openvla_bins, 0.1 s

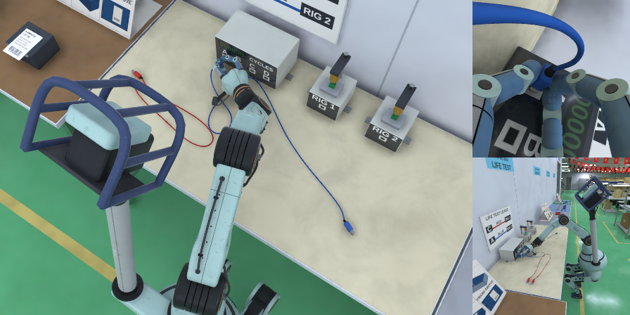R -50 -317 1624, -43 -71 56, -2 -61 -79, 7, tips 0 -18 150, 3 5 142, -8 6 146. Base. Camera 1355, -2 -45 -89

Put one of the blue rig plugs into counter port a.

128 128 129 126 128 130 0 128 128 128 128 128 128 128 128 128 128 128 128
